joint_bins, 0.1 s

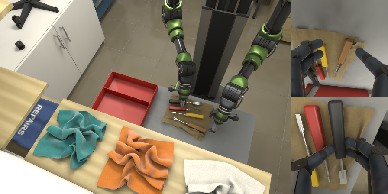R joints -32 -20 105 -16 -48 -156, 356 -76 35, 0 -2 -100, -97 -26 1, 16, tips 0 -16 143, 12 17 146, -12 17 145. L joints -14 -11 106 -6 -55 -156, 451 113 89, 0 -17 -98, 100 9 -1, 59, tips 0 39 146, 12 -38 147, -12 -38 147. Torso joints 751. Base. Camera 951 33 1183, -42 -24 -88, -38 92 -8

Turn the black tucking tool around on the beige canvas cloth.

128 128 127 128 129 129 3 128 128 128 128 128 128 128 128 128 128 128 128 128 128 128 121 128 128 128 128 128 128 128 128 128 128 128 128 128
